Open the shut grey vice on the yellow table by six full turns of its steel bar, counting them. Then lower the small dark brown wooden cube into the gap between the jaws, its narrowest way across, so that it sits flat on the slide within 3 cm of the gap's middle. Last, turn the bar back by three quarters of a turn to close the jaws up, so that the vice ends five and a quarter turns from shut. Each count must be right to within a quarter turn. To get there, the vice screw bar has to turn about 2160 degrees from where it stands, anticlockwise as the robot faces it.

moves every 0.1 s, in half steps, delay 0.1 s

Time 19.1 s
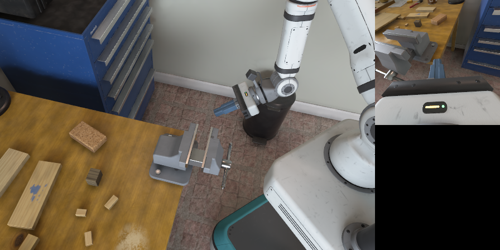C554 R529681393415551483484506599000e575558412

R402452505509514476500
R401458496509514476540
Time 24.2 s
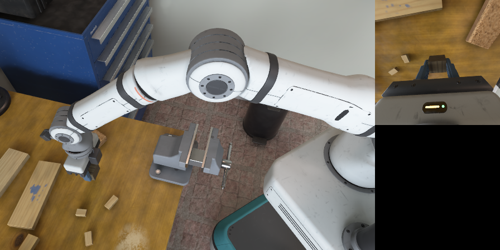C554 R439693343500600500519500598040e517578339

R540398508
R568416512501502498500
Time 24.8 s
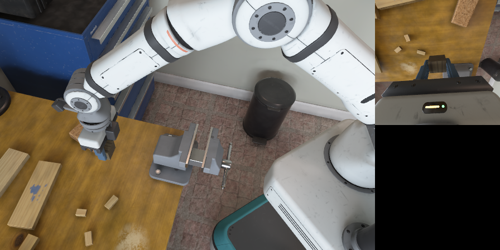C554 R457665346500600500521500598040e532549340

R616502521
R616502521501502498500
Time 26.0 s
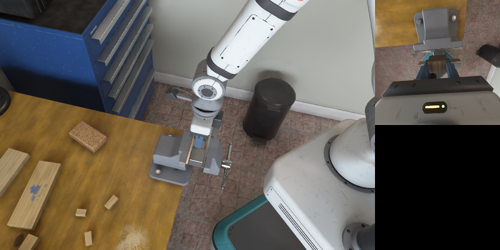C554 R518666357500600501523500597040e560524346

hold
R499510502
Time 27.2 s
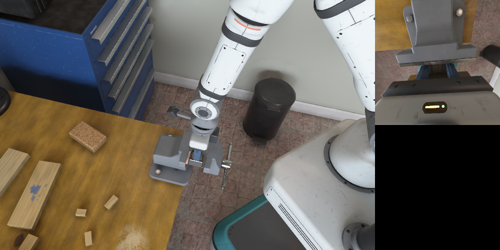C554 R518686358500600499524501597040e544537351

R500510500
hold
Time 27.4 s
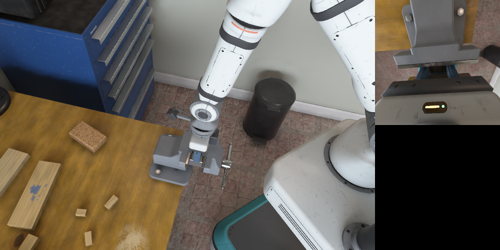C554 R518687358500600499524501597040e543538352

R500502500
hold
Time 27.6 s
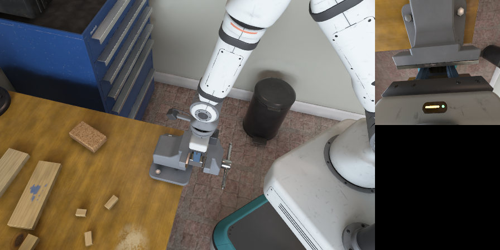C554 R518687358500600500524500597040e543538352

hold
R500502500500500500515
hold
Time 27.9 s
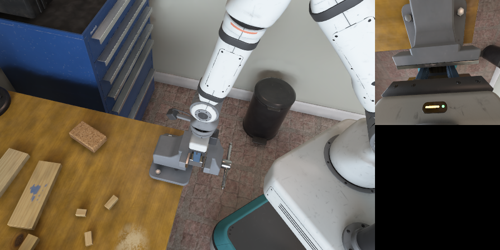C554 R518687358500600500524500597040e543538352

hold
hold
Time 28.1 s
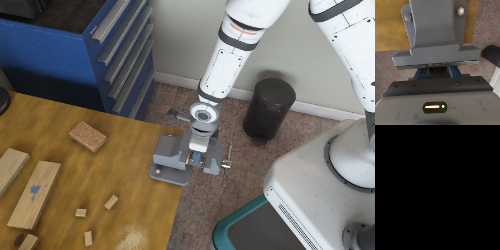C554 R518688358500600500524500597054e542539352

hold
hold
R500492500
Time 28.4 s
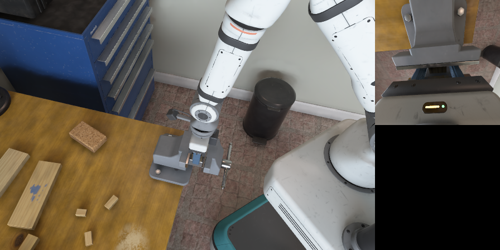C554 R518688358500600500524500597055e542539352

R500478500
R500454500
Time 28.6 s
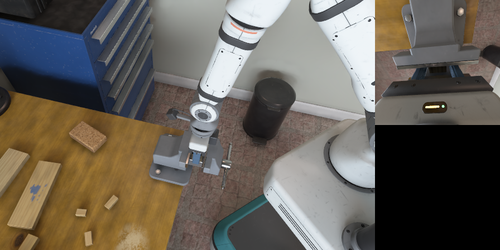C554 R518687358500600500524500597055e543538352

R503426499
R501418503504498506500
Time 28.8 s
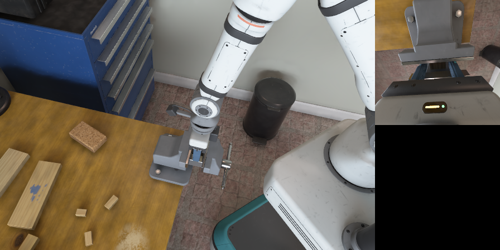C554 R518681358500600500524500597055e546535351

R498432506510492519500
R492452516513488528460
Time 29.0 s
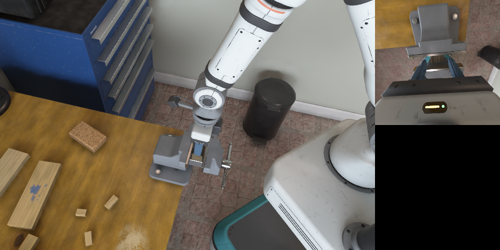C554 R518673358497600502523499597055e553529349

R488464532514486533460
R486472548511484534460
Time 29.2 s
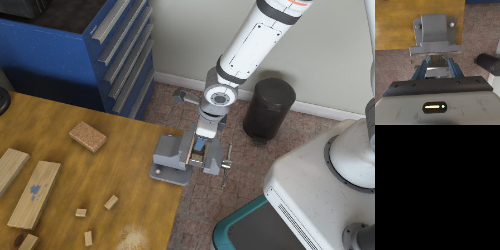C554 R517668360485599506518497598052e559525347

R486482556507482534460
R487490564504482536461
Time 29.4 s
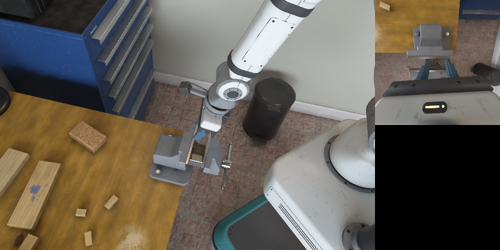C554 R515666365473596508513495599034e563522349

R490496567500482536500
R495500566498482535500
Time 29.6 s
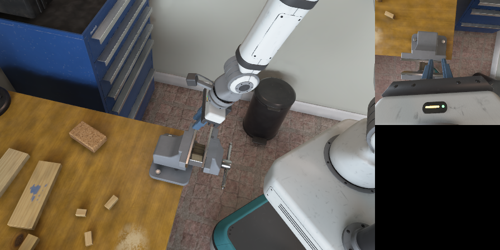C554 R514665372461592506507496600016e564522354

R503506561494480534500
R513514552492480533500
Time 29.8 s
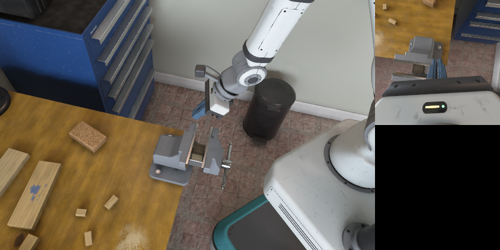C554 R514665378449586502501498600000e565524361

R523520541490480533500
R533526525490482533500
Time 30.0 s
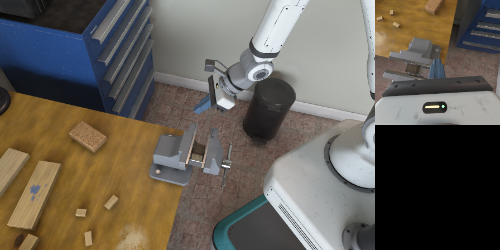C554 R515667383440580495494502600000e566528371

R542530513488482534500
R551534500488482534500
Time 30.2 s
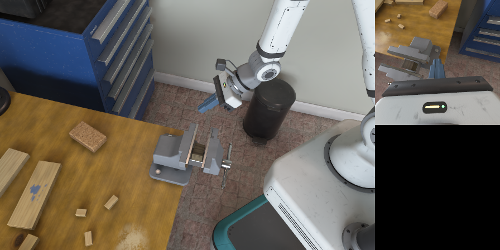C554 R519670385431572488487504599000e567533381

R557534491488484534500
R561532478489486534500
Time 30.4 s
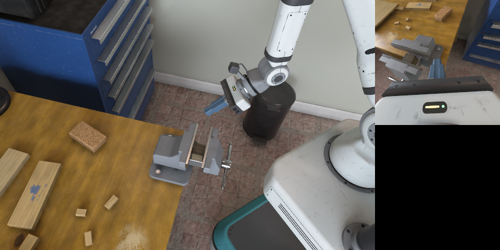C554 R524673385424562480480507598000e569541394

R567528467491488537500
R571524458491488537500
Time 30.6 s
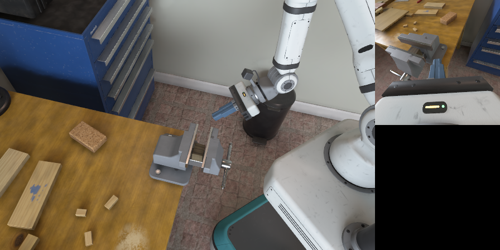C554 R531676382418551474475508596000e572551405

R569520451491490537500
R561516446491492537500
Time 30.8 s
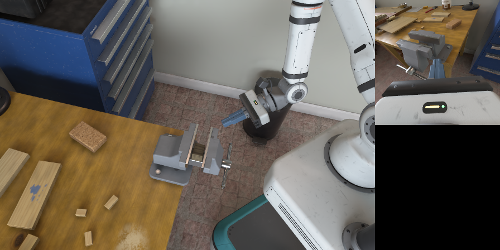C554 R538679378413539469470507595000e579562416

R553512443492494540500
R536510447494494538500
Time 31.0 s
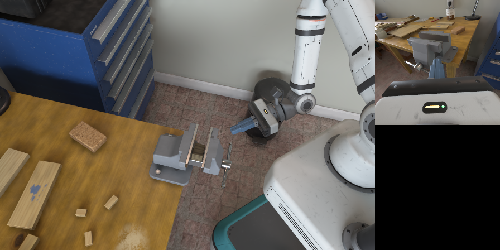C554 R543680374410529467468506594000e587575424

R514506456494494538500
R485514471495494532500
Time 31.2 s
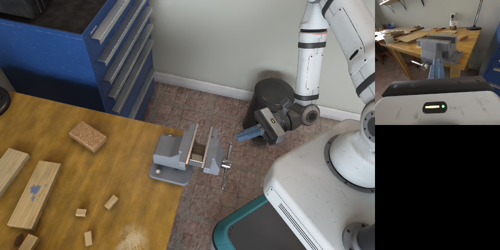C554 R547681368407515465465504594000e594588430

R459530489496496522500
R458554504498498510500
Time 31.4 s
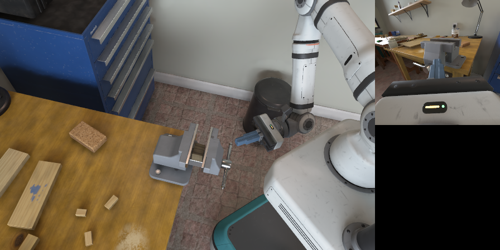C554 R545683365407501463463501593000e592598431

R476578508
R492592497
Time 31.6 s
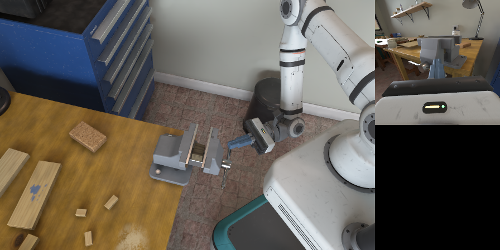C554 R541689365407498462462500593000e584605429

R491596473
R485584448
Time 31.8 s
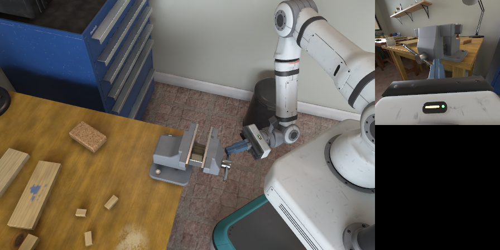C554 R540698364407497462462500593000e582614429

R482560423
R479528407
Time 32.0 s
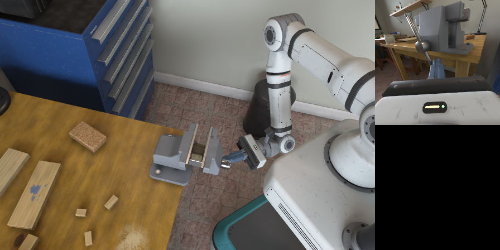C554 R539704360407497463463500593000e577624426

R477496400
R480464405
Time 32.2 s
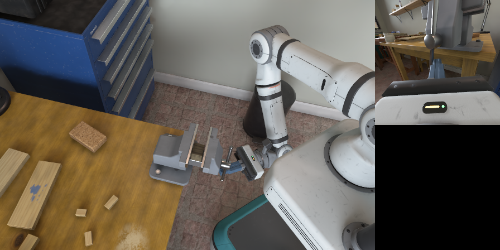C554 R536707350407497464464500593000e567631420

R483436419501498498500
R490414447
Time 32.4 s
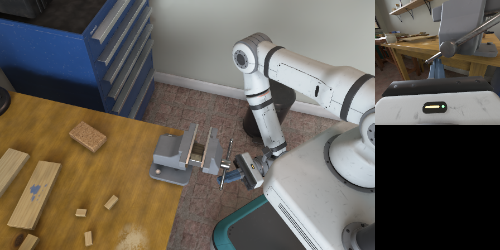C554 R534703341407498463463500593000e554633411

R497400480
R504400512
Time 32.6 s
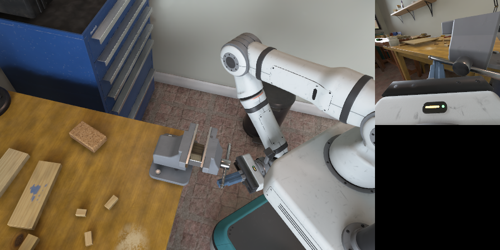C554 R533694337407499463463500593000e544628404

R509410540
R510434548
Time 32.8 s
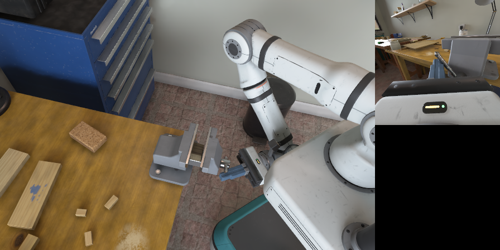C554 R534684339407499463463500593000e545619407

R509460546
R504480529
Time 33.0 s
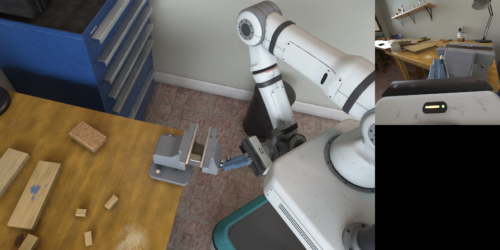C554 R535679344407498463463501593000e553610414

hold
hold
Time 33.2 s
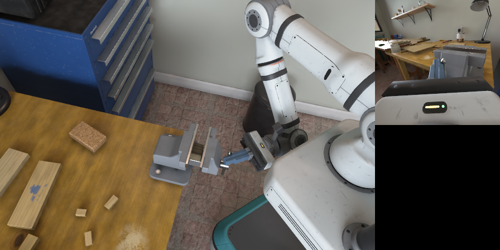C554 R535678346407499463463501593000e558606417

hold
R510500502
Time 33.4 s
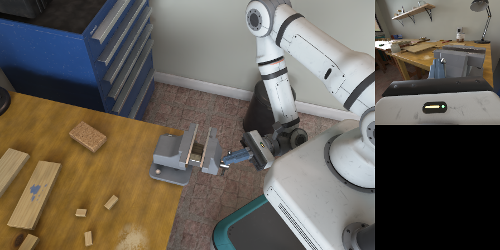C554 R535678346407498463463501593000e558606418

R524504505
R549510512
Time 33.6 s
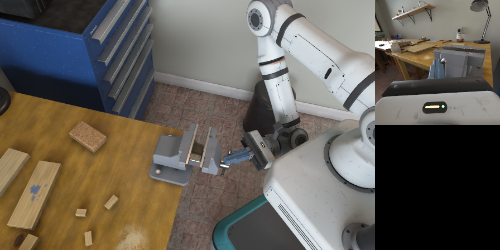C554 R536678347407498463463500593000e559606419

R567516520500500500540
R576518530502500501540
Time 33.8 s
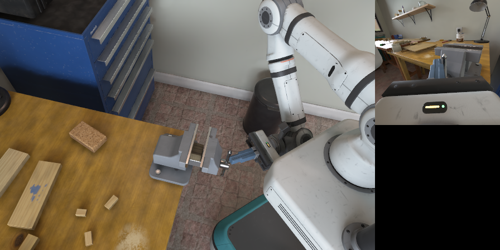C554 R542679348407498463463500593000e568608423

R572516535503498499540
R554510528501498498540
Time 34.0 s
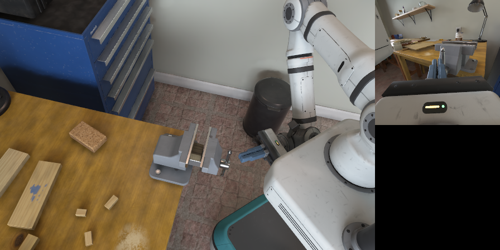C554 R550681351407498463463500593007e587610430

R534506519501498498540
R514504507500500500540
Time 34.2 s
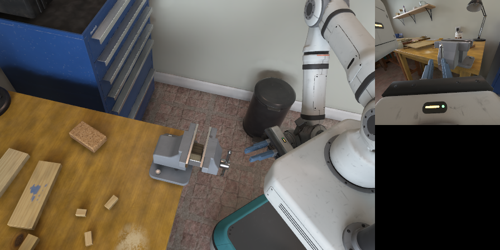C554 R554681354407498463463500593020e603609433

R505502504500500500540
R500500500500500500539
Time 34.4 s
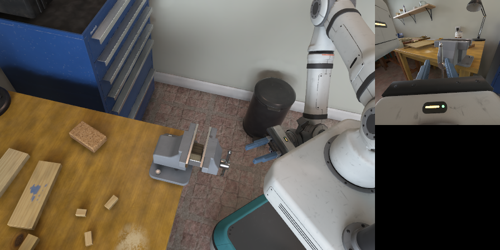C554 R556682355407498463463500593043e608608433

hold
hold
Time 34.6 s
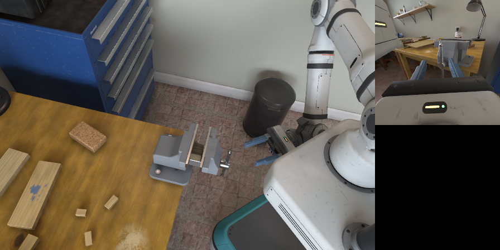C554 R556682355407498463463500593061e608608433

hold
hold
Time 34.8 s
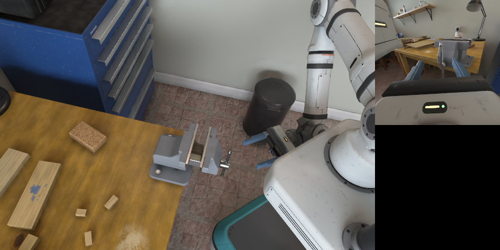C554 R556682355407498463463500593077e608608433

hold
hold
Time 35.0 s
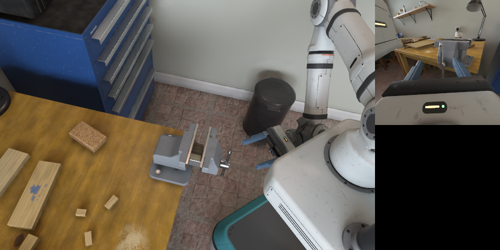C554 R556682355407498463463500593077e608608433

hold
hold
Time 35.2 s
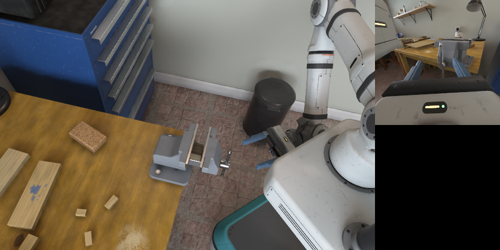C554 R556682355407498463463500593077e608608433

hold
hold
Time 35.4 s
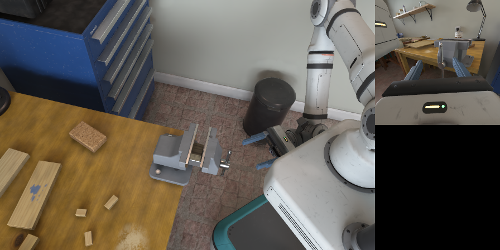C554 R556682355407498463463500593077e608608433

hold
hold
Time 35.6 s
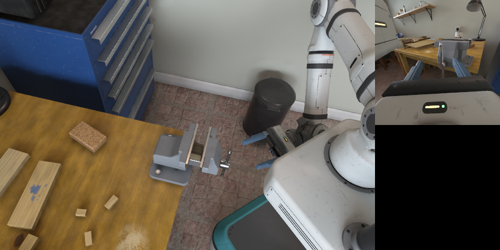C554 R556682355407498463463500593077e608608433

done
